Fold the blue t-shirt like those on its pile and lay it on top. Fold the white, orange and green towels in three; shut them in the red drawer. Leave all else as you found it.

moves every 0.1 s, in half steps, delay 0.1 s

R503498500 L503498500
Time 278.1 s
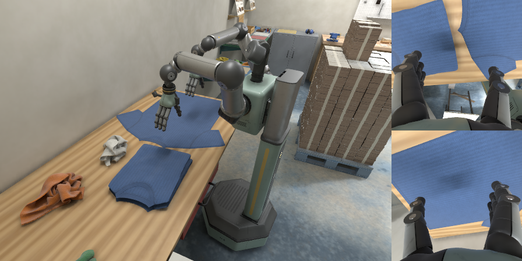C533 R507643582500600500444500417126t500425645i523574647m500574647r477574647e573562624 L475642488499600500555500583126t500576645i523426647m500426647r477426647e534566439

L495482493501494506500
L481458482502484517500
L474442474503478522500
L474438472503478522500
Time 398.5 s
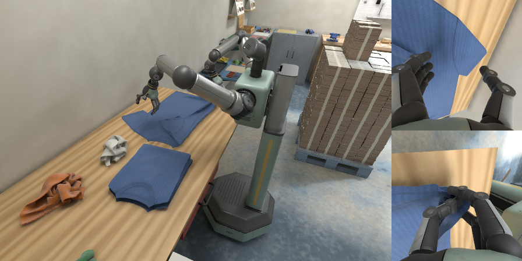C533 R554675634540590484582457463000t500504638i523492640m500518649r477491640e587582682 L432659554465593514412463528095t500557645i523444646m500444646r477444647e493585479

Ri500499500
hold
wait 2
L511508499499488494500i500503500m500502500r500502500
L520518501500474490500t500496500i500505500m500505500r500505500
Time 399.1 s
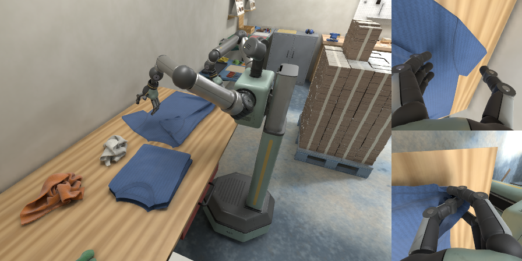C533 R554675634540590483582456463000t500504638i523491640m500518649r477491640e587582682 L432660553466593514411463527095t500557645i523444646m500444646r477444647e493585479

L524524502500470487500i500506500m500506500r500505500
L524524502500470487500t500496500i500506500m500506500r500505500
R503500500 L524524502500470487500t500497500i500505500m500505500r500505500e493502525
L524522502502470488500t500496500i500505500m500505500r500505500
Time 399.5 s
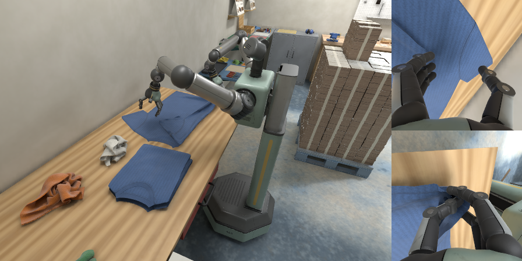C533 R554675634540590483582456463000t500504638i523491640m500518649r477491640e587582682 L437665554473596507404472506085t500554645i523451646m500451646r477450646e491586484

L526522500502470488500t500493500i500505500m500505500r500505500
L526522500501470486500t500495500i500505500m500505500r500505500
L523524500501470486500t500494500i500505500m500505500r500505500
L523522500500470487500i500505500m500505500r500505500e492504519
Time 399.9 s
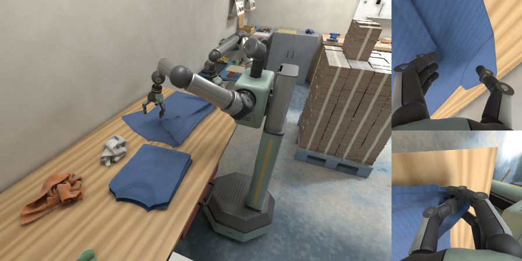C533 R554675634540590483582456463000t500504638i523491640m500518649r477491640e587583682 L442671554481598503403482483075t500548645i523456646m500456646r477455646e489587487

L524522502500470487500t500494500i500505500m500505500r500505500e495502519
L524522502502470488500t500491500i500505500m500505500r500505500
L524524499500470487500t500496500i500505500m500505500r500505500
L524524499501470486500t500495500i500505500m500505500r500505500e493508512
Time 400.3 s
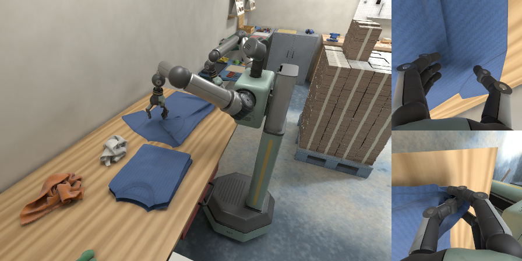C533 R554675634540590483582456463000t500504638i523491640m500518649r477491640e587583682 L447676555490600500408491461063t500542645i523462646m500462646r477461646e488589490

L523524500503470487500t500495500i500505500m500505500r500505500
L521520499502474488500m500505500r500505500
L516512500501484493500t500495500i500503500
Li500501500m500501500r500501500
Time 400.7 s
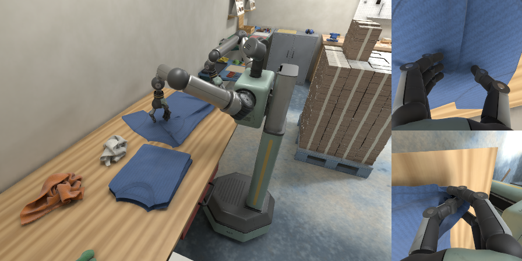C533 R554675634540590483582456463000t500504638i523491640m500518649r477491640e587582682 L451681555499600500417499444054t500538645i523466646m500466646r477466647e486591491

Lt500488497i500506499m500506499r500506499
Lt500498500i500501500m500501500r500501500
Lt500493499i500503500m500504500r500504500
L502502501t500503501i500498501m500498501r500498501
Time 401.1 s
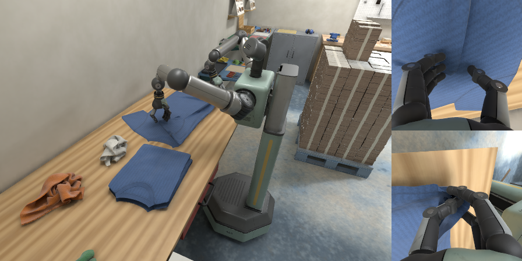C533 R554675634540590483582456463000t500504638i523491640m500518649r477491640e587582682 L452682555500600500418500442043t500531644i523470646m500470646r477470646e486592491

L502508507
L502512507r500498500
L502512507
L503512505
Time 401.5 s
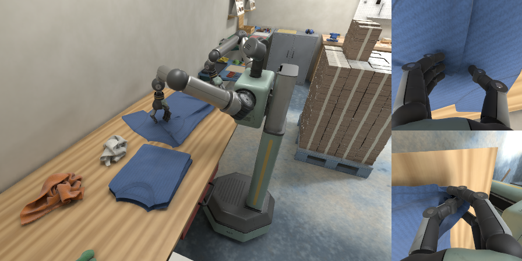C533 R554675634540590483582456463000t500504638i523491640m500518649r477491640e587582682 L452684556500600500418500442046t500533645i523469647m500469647r477468647e485593492

L503514505
L503514502
L501514498
L501510498
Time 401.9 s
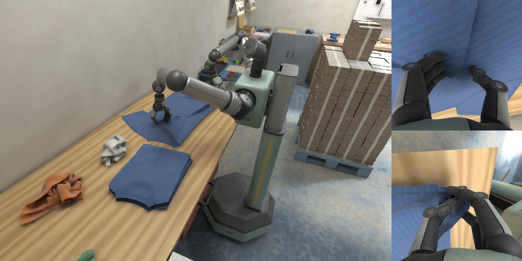C533 R554675634540590483582456463000t500504638i523491640m500518649r477491640e587582682 L452687557500600500418500442047t500533645i523468647m500469647r477468647e484594493

hold
hold
L503502500t500498500i500502500m500502500r500502500
L507500501t500495499i500503499m500503499
L507500501t500483495i500509498m500509498r500509498
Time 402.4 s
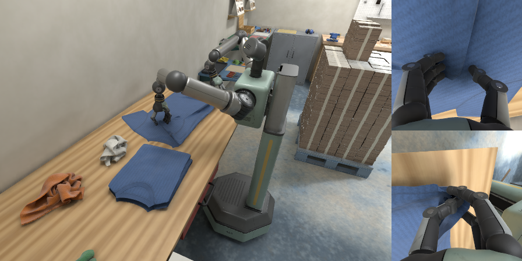C533 R554675634540590483582456463000t500504638i523491640m500518649r477491640e587582682 L452688557500600500418500442045t500533645i523469647m500470647r477469646e484595493

L506500502500500500500t500472490i500515497m500515496r500515497
L506500502t500470488i500517496m500517496r500517496
L506500502t500479492i500514497m500514497r500514497
L506498502t500514507i500495503m500495503r500495503
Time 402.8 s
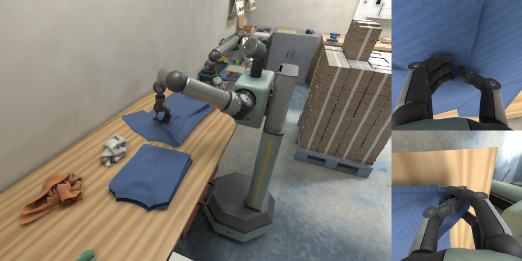C533 R554675634540590483582456463000t500504638i523491640m500518649r477491640e587582682 L454688558500600500418500442004t500507636i523484643m500485643r477484643e484595493

L506498502501500498500t500515509i500494503m500493503r500494503
L506498502t500510507i500496502m500496502r500496502
L506498502t500506503i500499501m500499501r500499501
L507498503t500501501m500499501
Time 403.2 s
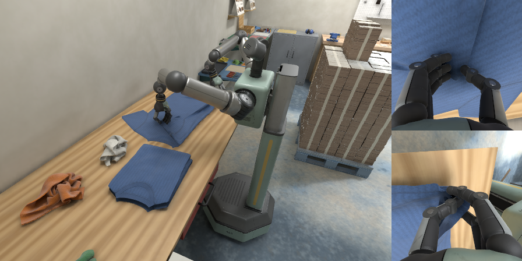C533 R554675634540590483582456463000t500504638i523491640m500518649r477491640e587582682 L454688558501600501418501442017t500516643i523482645m500482645r477481645e484595493

L507500503t500491497i500505499m500504499r500505499
L506500502t500479491i500511497m500511497r500511497
L506500502t500473486i500515495m500515495r500515495
L507498501t500478488i500513496m500513496r500513496
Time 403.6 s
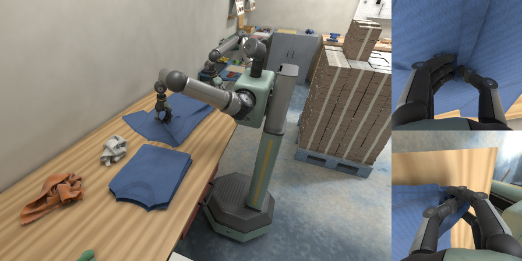C533 R554675634540590483582456463000t500504638i523491640m500518649r477491640e587582682 L455688559501600501418501442001t500506640i523488644m500487644r477488644e484595494

L507498501i500510497m500513496r500510497
L504498501t500489494i500507498m500515494r500507498
L506500502501500498500t500490495m500516494
Lt500489495i500504499m500517494
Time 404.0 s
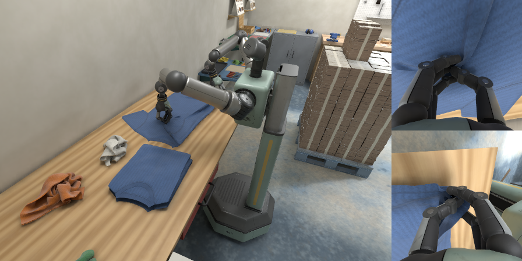C533 R554675634540590483582456463000t500504638i523491640m500518649r477491640e587582682 L456688560501600501418501442000t500497636i523499641m500486645r477500640e484595494

Lt500489494m500518494r500502500
Lt500489493i500503499m500519493r500503500
Lt500488492i500503499m500520492
Lt500487492i500503499r500503499
Lm500520492
Li500503500m500521492r500502500
Lt500487491r500502500
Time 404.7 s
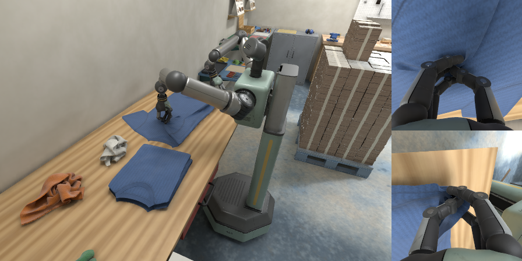C533 R554675634540590483582456463000t500504638i523491640m500518649r477491640e587582682 L457688560502600501418502442000t500495637i523503640m500485647r477504640e484596494

Lt500486491m500522491
Li500503499m500522491r500502499
L503498500t500485490m500523491
L504492498i500503499
L505482494r500502500
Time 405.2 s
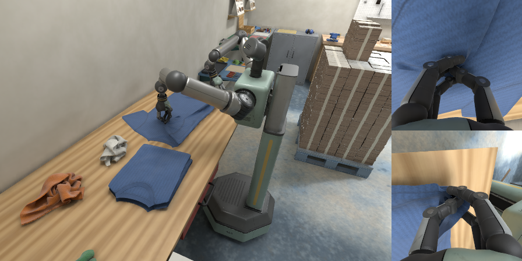C533 R554675634540590483582456463000t500504638i523491640m500518649r477491640e587582682 L457688560502600501418502442000t500495638i523506640m500485648r477506640e484595494

L505476494t500485489m500524490
L505474494
L505474494t500484489i500501500e510480500
L505476494m500525490r500501500e513474503
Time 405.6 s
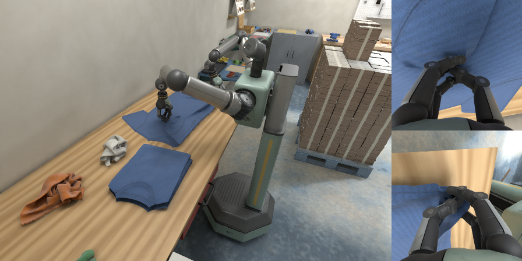C533 R554675634540590483582456463000t500504638i523491640m500518649r477491640e587582682 L458683559502600501418502442000t500495638i523507640m500485648r477507640e485593492

L505476494i500501500e512476502
L508476493e510480500
L504486495t500483488i500502500m500526489r500502500e506488502
L502496497
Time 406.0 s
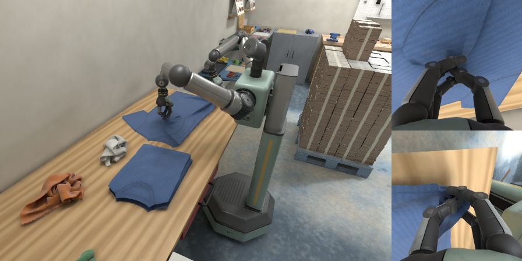C533 R554675634540590483582456463000t500504638i523491640m500518649r477491640e587582682 L459678558502600501418502442000t500494639i523508640m500485649r477508640e488588491

hold
Lt500482487i500502499m500528488r500502499
hold
Lt500482486
L507488495500498500500t500481486i500502500m500530488r500502500
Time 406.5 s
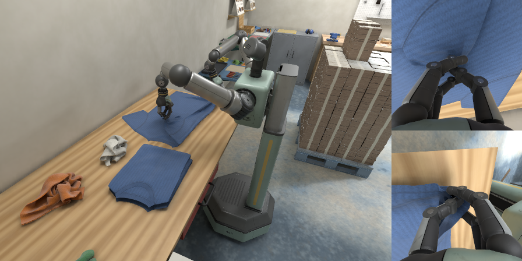C533 R554675634540590483582456463000t500504638i523491640m500518649r477491640e587582682 L458678558502600501418502442000t500494640i523510639m500484649r477510639e488587491

L513472487500494500500
L519462482500492500500t500480485m500531487
L522462479500492500500e518478484
L521462481500492500500t500479483i500501499m500532486r500501499e524468486
